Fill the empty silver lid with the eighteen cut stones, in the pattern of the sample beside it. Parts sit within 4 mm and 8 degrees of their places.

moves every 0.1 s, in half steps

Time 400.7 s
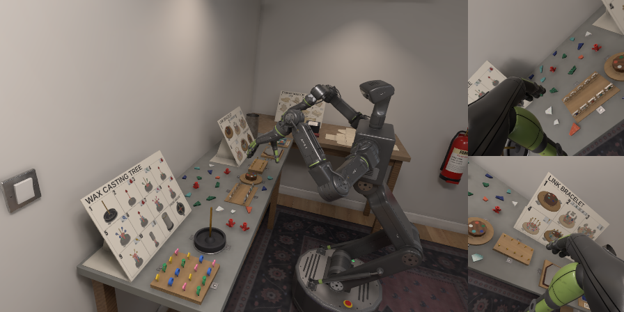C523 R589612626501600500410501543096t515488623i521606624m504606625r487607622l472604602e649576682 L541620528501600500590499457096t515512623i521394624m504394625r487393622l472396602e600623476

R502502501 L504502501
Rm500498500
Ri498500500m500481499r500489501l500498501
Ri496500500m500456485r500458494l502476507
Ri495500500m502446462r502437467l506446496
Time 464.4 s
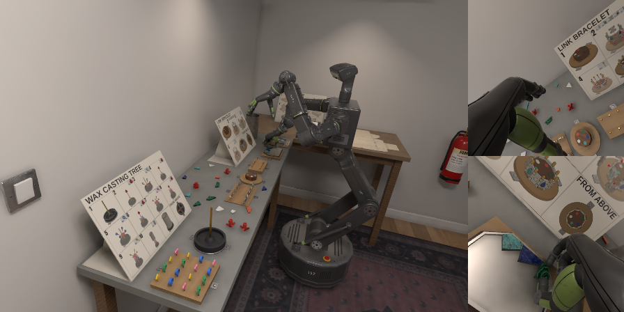C523 R574678703500600500402500518012t517528607i517564609m506545563r490543556l478542551e621613771 L542594606500600500595500470096t515512623i521394624m504394625r487393622l472396602e595603557

R496502501
R498502501t501503499i501495497
Rt500501499i500498499
Rt500499500i500501500
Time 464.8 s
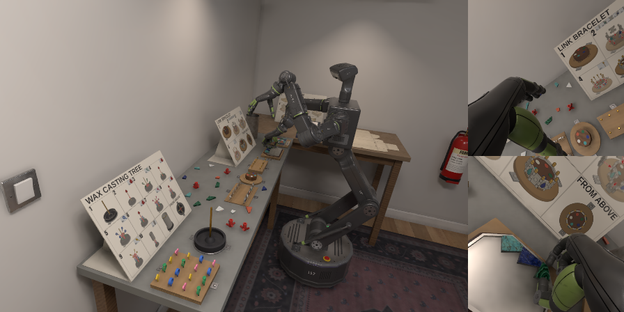C523 R574678703500600500402500517012t518527607i517564608m506545563r490543556l478542551e620613771 L542594606500600500595500470096t515512623i521394624m504394625r487393622l472396602e595603557

Rt499497499i499504500
Rt499495500i499505500
Rt500498500m500499504r500498502l500499501
Rm500499507r500499504l501498505
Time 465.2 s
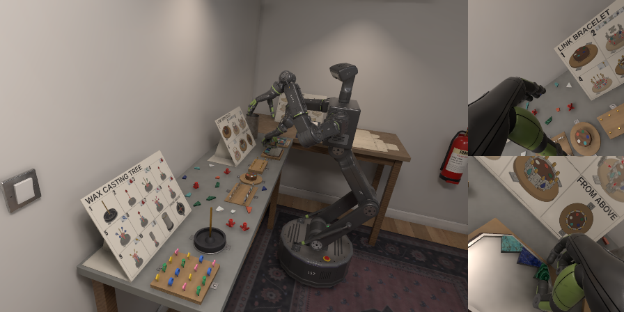C523 R573678703500600500402500517017t517524607i517569608m506544566r490542557l478541552e620613771 L542594606500600500595500470096t515512623i521394624m504394625r487393622l472396602e595603557

Rm500499507r500497505l500499504
Ri500500499m500500506r500499506l501498504
Rm500500504l501498503
Rr500501503l501499503
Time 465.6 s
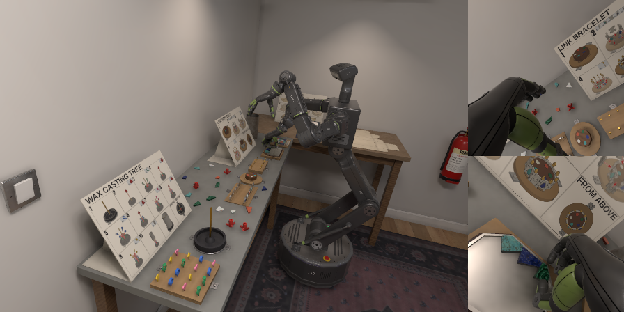C523 R574678703500600500402500517017t517524607i517569608m506543573r490540564l479538557e620613771 L542594606500600500595500470096t515512623i521394624m504394625r487393622l472396602e595603557

Rr500500502
Rm500500501r500500502
R502498499t499495500i499506500l500500501
R502484499t498487507i498516511l500500501
R502466501t498482515i498526518
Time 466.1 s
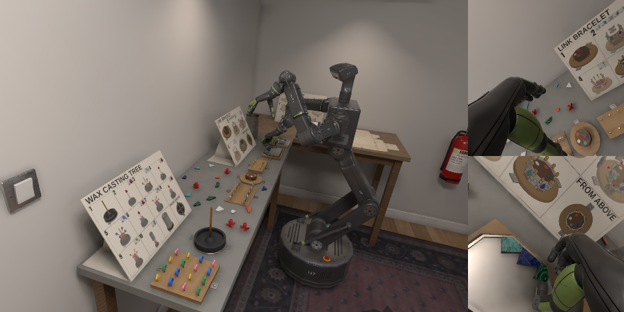C523 R574677703500600500402500517026t517519609i516576611m506543574r490540566l479539559e620613771 L542594606500600500595500470096t515512623i521394624m504394625r487393622l472396602e595603557

R504444507498498499500t499474515i500527513
R506426515494498495500t501476508i501516504e514446521
R516422541494496493500t501484501i501508499
R526432568494494493500t499494499i500503499
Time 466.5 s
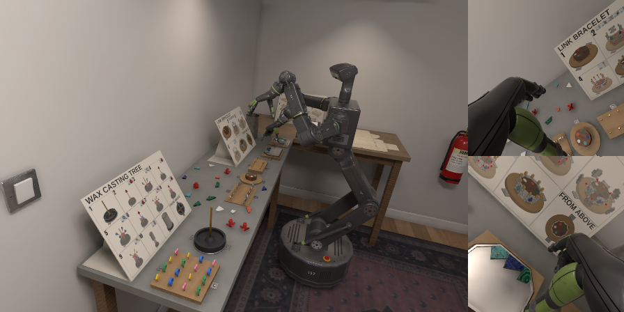C523 R575662707503600497401504516069t516490624i515604624m506543574r490540566l479539559e625603777 L542594605500600500595500470096t515512623i521394624m504394625r487393622l472396602e595603557

R535460592494496493500t499498499
R539488605493496491500t499499500
R540500609491494492500e614492563
R539502605493494491500
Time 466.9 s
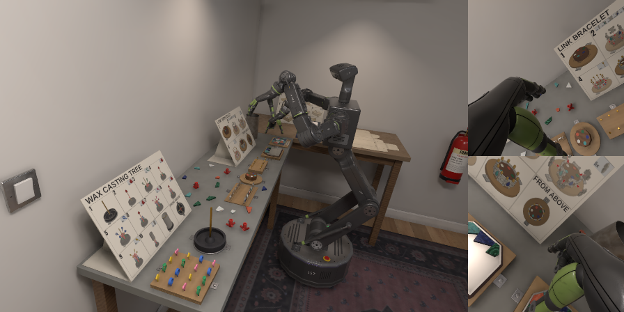C523 R583656729509599492401510512070t515488623i515603625m506543574r490540566l479539559e648601793 L542594606500600500595500470096t515512623i521394624m504394625r487393622l472396602e595603557

R535502594494496493500
R529502579494498495500
R521502558497498497500
R515502539499498496500
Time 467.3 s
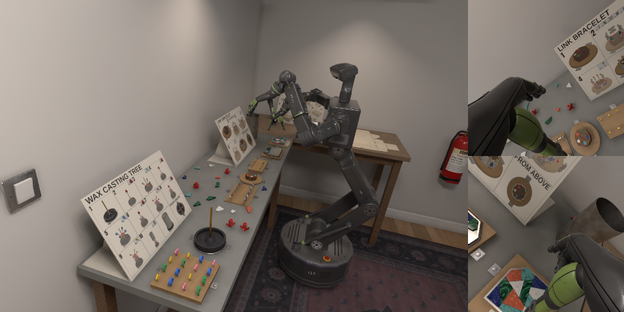C523 R589656746513598488401514509070t515488623i515603625m506543574r490540566l479539559e666602799 L543594606500600500595500470096t515512623i521394624m504394625r487393622l472396602e595603557

R508504521
hold
hold
hold
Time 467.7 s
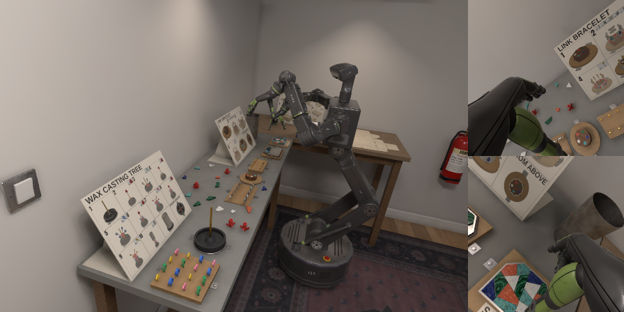C523 R590657749514598488402515508070t515488623i515603625m506543574r490540566l479539559e669602799 L542594606500600500595500470096t515512623i521394624m504394625r487393622l472396602e595603557

hold
B500500501
B500500507
B500501520
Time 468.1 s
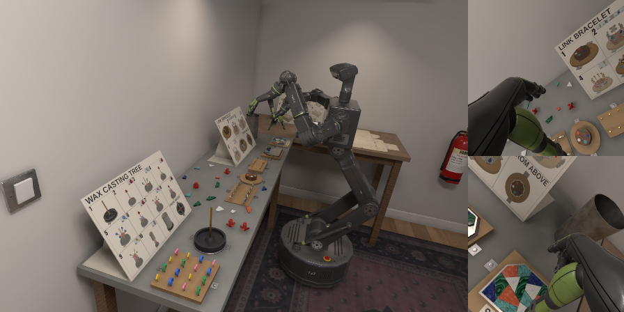C523 R589657748515598489401515507070t515488623i515603625m506543574r490540566l479539559e667602799 L543594604500600500596500471096t515512623i521394624m504394625r487393622l472396602e596603557

B500501534
B500502546
B499502556
B499503565
